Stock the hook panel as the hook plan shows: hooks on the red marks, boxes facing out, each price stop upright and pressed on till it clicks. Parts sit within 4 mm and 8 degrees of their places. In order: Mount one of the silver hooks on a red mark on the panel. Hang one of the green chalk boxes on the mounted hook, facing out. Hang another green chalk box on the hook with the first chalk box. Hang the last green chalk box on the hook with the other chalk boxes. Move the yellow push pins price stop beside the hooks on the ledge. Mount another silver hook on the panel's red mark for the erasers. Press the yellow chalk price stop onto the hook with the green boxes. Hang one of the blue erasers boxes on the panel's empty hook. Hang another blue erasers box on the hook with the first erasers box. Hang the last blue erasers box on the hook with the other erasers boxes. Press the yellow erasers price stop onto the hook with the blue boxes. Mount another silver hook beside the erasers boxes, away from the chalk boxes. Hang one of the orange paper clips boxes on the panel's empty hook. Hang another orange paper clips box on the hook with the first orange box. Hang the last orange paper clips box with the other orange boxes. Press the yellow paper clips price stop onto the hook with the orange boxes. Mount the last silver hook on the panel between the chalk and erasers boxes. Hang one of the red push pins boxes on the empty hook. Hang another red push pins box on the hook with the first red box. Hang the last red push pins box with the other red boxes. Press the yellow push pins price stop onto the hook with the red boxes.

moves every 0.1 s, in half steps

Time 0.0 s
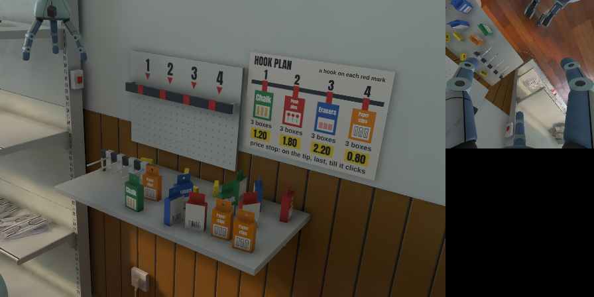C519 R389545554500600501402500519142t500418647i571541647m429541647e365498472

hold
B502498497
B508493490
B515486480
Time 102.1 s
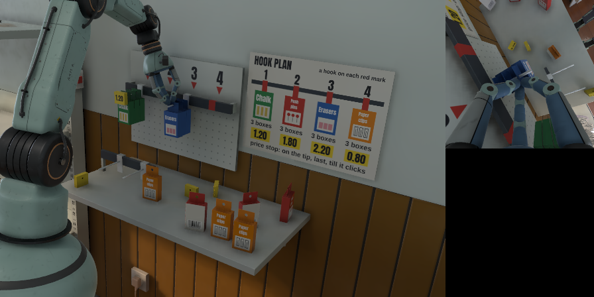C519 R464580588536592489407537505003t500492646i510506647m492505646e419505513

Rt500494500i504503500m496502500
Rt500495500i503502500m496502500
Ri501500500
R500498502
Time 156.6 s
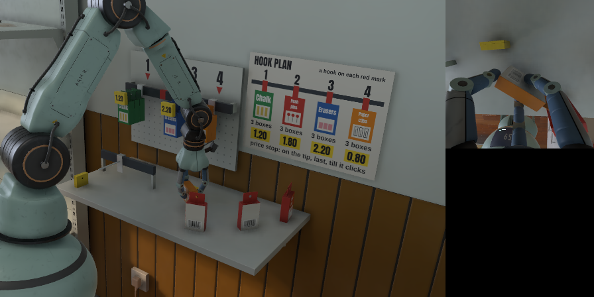C519 R485638546496599515543515411039t500455647i517507650m481508651e442509506

R466500485496396497500
R467502490496394501500
R469504492495394503500
R473504495497406506500
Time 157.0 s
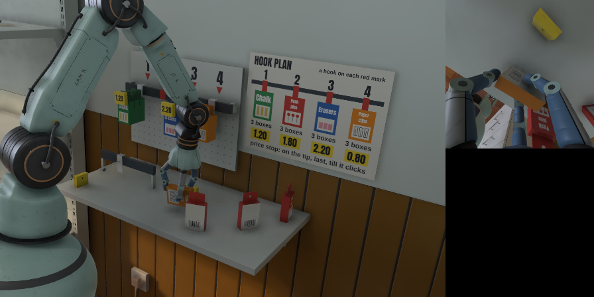C519 R477639543488599505593513467039t500455647i517507650m481508651e441509507

R476504497498418508500
R484504499501442506500
R490504498501466504500
R496502499500484502500
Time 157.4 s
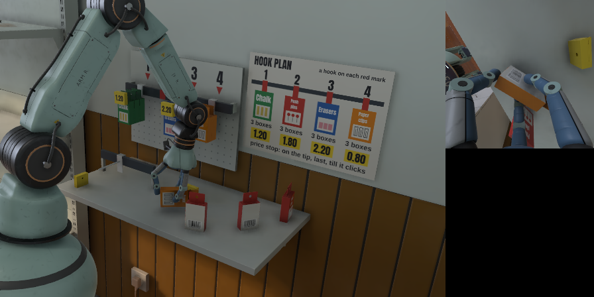C519 R473639542484599499598517511039t500455647i517507650m481508651e441510509

R498502500500496502500
R500500500
hold
R500500500
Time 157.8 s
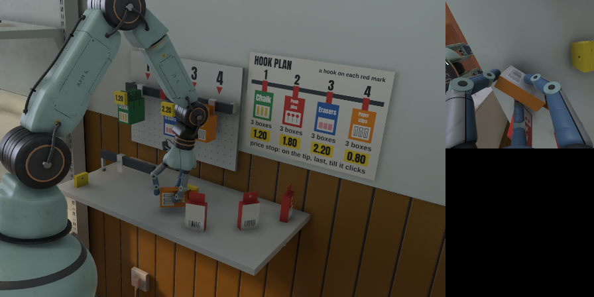C519 R473640542483598498598517513039t500455647i517507650m481508651e442510509

R500504500498500500500
R502510502498500502500
R504512503498502502500
R504510501498502502500
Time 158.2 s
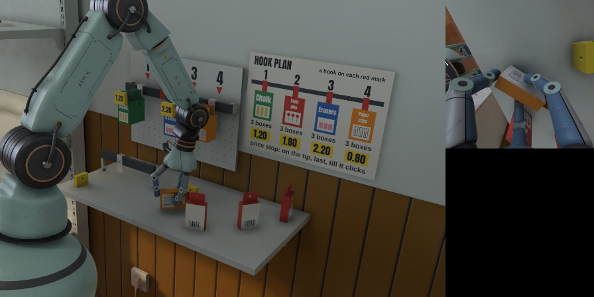C519 R473641542482598497598518512039t500455647i517507650m481508651e443512510

R502510500496500501500
R502512500
R504510503498502502500
R504508503
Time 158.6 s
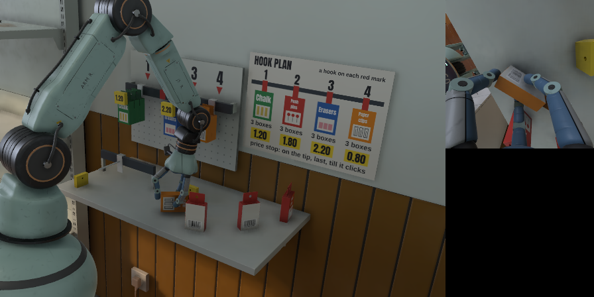C519 R474644543481598495597520511039t500455647i517507650m481508651e445514512

R502508500
R500506500
R500506500
R500506500
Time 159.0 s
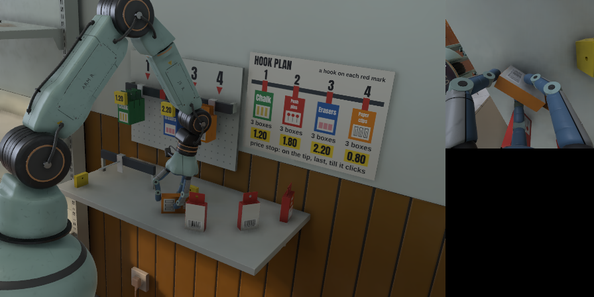C519 R474645543481598494597520511039t500455647i517507650m481508651e446514513

R500500500
hold
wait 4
Ri506504500m494503500
Rm492505500
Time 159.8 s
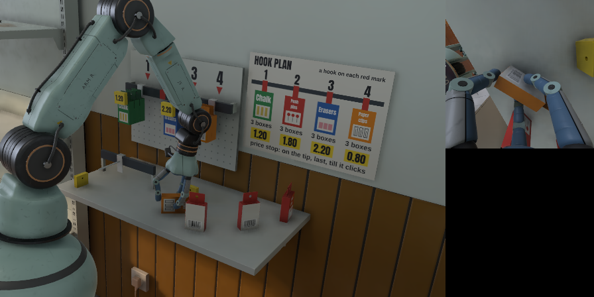C519 R474645543481598494597520511040t500455647i517507650m481508651e446514513

Ri506504499
Ri506504499m494504500
Ri506504499m498503498
Ri504504498m498503498
